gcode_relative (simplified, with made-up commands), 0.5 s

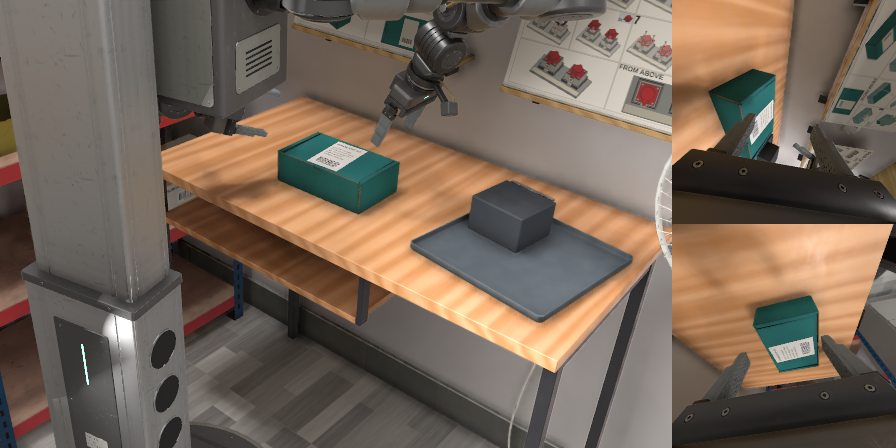R 472 -228 971, 12 39 -91, -97 22 -3, 100. L 430 35 963, 79 -51 -35, 29 -19 94, 77. Base. Camera -852 -721 1584, 78 36 -51, 44 -90 5

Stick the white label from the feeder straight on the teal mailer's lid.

T2 G91 G1 X-1.5 Y-5.3 Z26.7 A-0.2 B-0.1 C-0.1 S90.3
